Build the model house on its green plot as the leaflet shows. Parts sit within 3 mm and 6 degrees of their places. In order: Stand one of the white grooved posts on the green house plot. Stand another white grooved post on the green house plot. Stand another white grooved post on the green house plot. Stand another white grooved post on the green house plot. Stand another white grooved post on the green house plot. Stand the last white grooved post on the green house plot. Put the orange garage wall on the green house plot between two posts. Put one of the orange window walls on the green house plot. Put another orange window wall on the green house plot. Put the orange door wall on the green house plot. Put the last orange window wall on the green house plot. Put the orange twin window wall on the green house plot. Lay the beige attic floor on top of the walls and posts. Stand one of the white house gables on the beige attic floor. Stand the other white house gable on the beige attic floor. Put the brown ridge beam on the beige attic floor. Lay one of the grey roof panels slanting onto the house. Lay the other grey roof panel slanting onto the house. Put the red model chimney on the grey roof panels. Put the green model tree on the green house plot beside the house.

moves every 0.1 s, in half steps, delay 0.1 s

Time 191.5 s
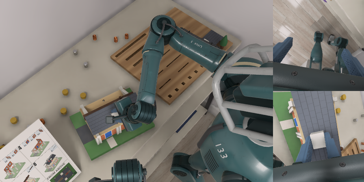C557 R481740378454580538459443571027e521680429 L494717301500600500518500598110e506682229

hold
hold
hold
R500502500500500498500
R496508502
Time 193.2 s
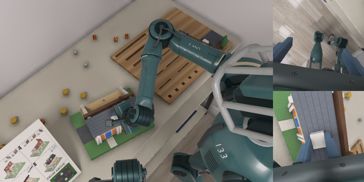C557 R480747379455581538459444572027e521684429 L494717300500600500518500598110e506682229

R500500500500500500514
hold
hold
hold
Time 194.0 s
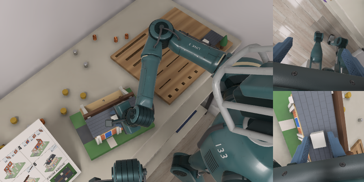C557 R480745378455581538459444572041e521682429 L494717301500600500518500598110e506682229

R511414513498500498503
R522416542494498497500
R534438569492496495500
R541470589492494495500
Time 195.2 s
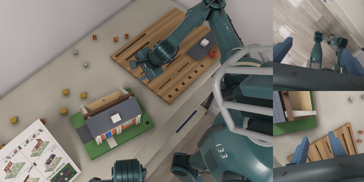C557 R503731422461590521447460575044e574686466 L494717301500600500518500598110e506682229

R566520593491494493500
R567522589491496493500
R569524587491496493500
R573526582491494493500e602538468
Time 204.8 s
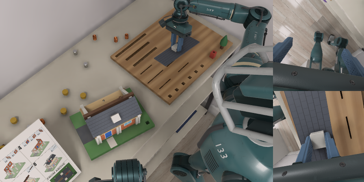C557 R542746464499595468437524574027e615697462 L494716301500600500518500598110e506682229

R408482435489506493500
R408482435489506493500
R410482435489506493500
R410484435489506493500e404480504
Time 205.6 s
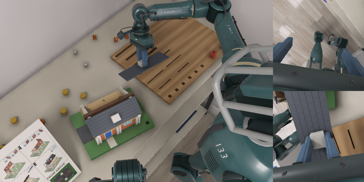C557 R502738435507588453449544574027e570688465 L494717300500600500518500598110e506682229

R408490433490506495500
R410490433489506493500
R412492433489506493500
R422504428490506495500
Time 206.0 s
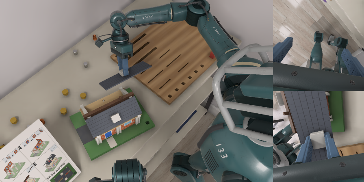C557 R483736421510584446455552572027e549688457 L494716301500600500518500598110e506682229

R436520429490506495500
R463528445492504497500
R489528467
R503516486
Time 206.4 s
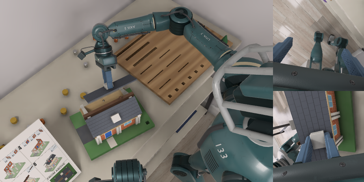C557 R472739409512580441459558570027e540690451 L494717300500600500518500598110e506682229

hold
R500500500
hold
R498500500
R492500495
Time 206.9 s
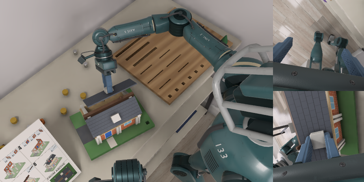C557 R473742407511580440459558570027e540691452 L494717301500600500518500598110e506682229

R481502488500502498500e481492484
R474506482e472498478
R472508480e470504476
R482512481
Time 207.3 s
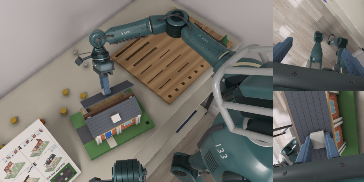C557 R469742405511579440460559571027e536691449 L494717300500600500518500598110e506682229

R493514487
R501512492
R503510494
R504508496
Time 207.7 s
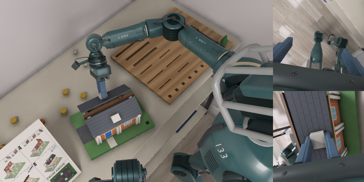C557 R467745401511579440460559571027e534692447 L494717301500600500518500598110e506682229

R502508496
R502506496
R502506498
R500504500
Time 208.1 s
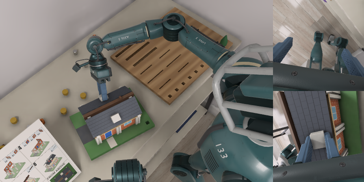C557 R467746400511579440460559571027e534693447 L494717301500600500518500598110e506682229

R498504504
hold
hold
hold
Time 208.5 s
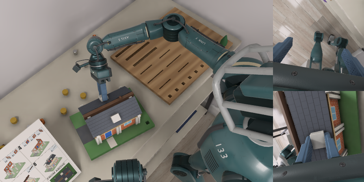C557 R467747401511579440460559570027e534693447 L494716300500600500518500598110e506682229

R500502500500502500514
hold
hold
hold
R498494504
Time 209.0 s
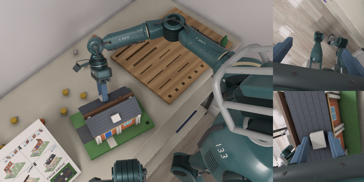C557 R467747401511579440460559571041e534693447 L494717300500600500518500598110e506682229

R493482511
R500466528502498500497
R518458549508496499500
R547466562512494499500
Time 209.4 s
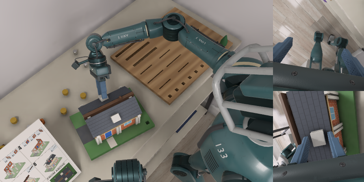C557 R467744403511580441460558571041e534692447 L494717300500600500518500598110e506682229

R575486562514492499500
R591504561516490497500
R597514556516490497500
R599518552516490497500e584492541
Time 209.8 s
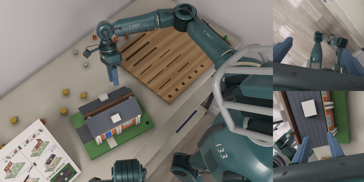C557 R481740416515585450457551574038e546688456 L494716301500600500518500598110e506682229

R599518552516490499500
R599516552516490499500
R599518552516490497500
R599518552516490497500
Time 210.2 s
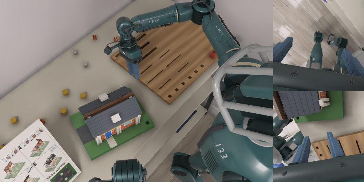C557 R501743427518590461452543576038e564688464 L494717300500600500518500598110e506682229

R597516552516490499500
R597516552516492499500
R599518552516492499500
R599518552516490499500
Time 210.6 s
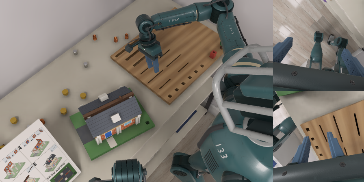C557 R522747439521594473447534578038e584691467 L494716301500600500518500598110e506682229

R599516552516490499500
R597516552516490499500
R597518552516492501500
R597516552516492501500e600528466
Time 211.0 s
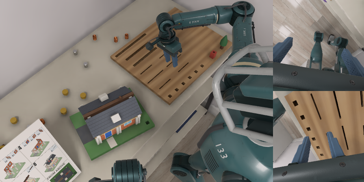C557 R545751451522597487441524577038e610696464 L494717301500600500518500598110e506682229

R599516552516490501500
R596518550514490501500e594508452
R599516552516490501500
R597514552516492501500
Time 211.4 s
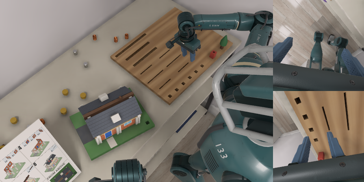C557 R565755462521598499436514575038e630699454 L494716301500600500518500598110e506681229

R599516552516492501500
R595518552516490501500e573498432
R592520551516490501500e565502430
R576522540512492501500
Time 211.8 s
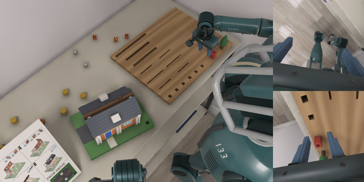C557 R583758471519598510431506572038e643699443 L494717300500600500518500598110e506682229

R550524526508496501500
R525518514506498500500
R508508505
hold
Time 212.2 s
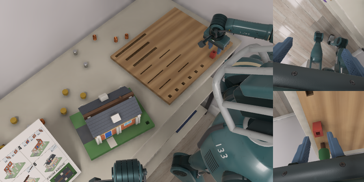C557 R594762478518597518428500570038e650698435 L494716301500600500518500598110e506682229

hold
hold
R500514500
R500528500500498500500
R500540500e498512502
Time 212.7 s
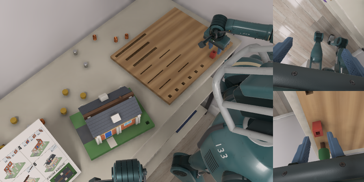C557 R594763478518597518428500570038e650698435 L494717300500600500518500598110e506682229

R500542500
R500530500
R500516500
hold
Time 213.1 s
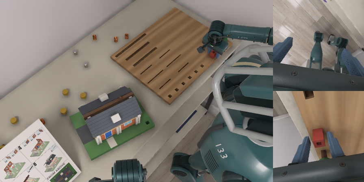C557 R594771478518597518428500569038e649700436 L494716301500600500518500598110e506682229

hold
hold
R498500500500500500462
hold
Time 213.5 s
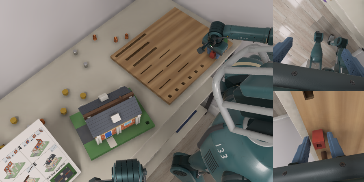C557 R594772478518597518428500569038e649700436 L494716301500600500518500598110e506682229

R500500500
hold
hold
hold
